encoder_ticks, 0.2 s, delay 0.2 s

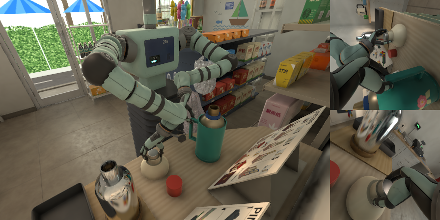R joints 82 50 -112 102 -129 104 -30, 371 -287 73, 0 0 -100, -38 -92 0, 44, tips 12 11 104, 15 67 105, 3 67 105. L joints 67 23 -87 118 34 -89 53, 377 -74 159, 69 15 -71, -22 98 0, 12, tips 12 -26 104, 18 -50 106, 3 -50 105. Torso joints 392. Base. Camera 746 -506 559, -68 52 -53, 63 78 -4
2977,2618,772,3210,583,3233,1703,44,12,11,104,15,67,105,3,67,105,2815,2310,1055,3390,2431,1034,2656,12,12,-26,104,18,-50,106,3,-50,105,392,0,0,2048

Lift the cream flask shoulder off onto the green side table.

2979,2620,772,3213,583,3233,1702,40,12,10,104,15,67,105,3,67,105,2816,2310,1055,3388,2431,1037,2655,0,17,-64,83,16,-19,88,4,-38,99,392,0,0,2048
